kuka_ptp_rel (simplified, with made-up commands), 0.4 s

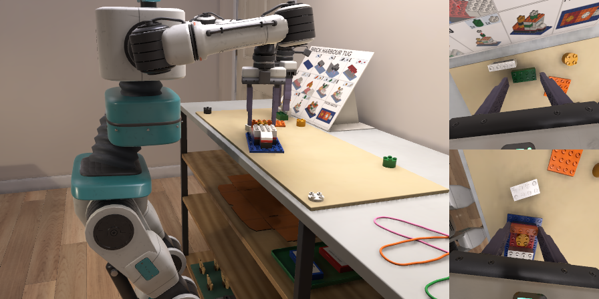R joints 100 12 -97 96 99 -84 10, 406 10 920, 0 0 -100, 96 -28 0, 62. L joints 100 32 -103 68 101 -86 32, 577 239 920, 0 0 -100, -4 -100 0, 75. Torso joints 330. Base. Camera -67 -1140 1204, 28 91 -29, 96 -29 1

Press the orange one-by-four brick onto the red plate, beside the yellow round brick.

R: PTP_REL {A1 0.28, A2 -0.15, A3 0.17, A4 0.20, A5 -0.05, A6 -0.18, A7 0.18}
R: GRIP(75.4)
L: PTP_REL {A1 -1.62, A2 0.12, A3 -0.13, A4 0.27, A5 -0.86, A6 1.45, A7 0.18}
L: GRIP(45.5)
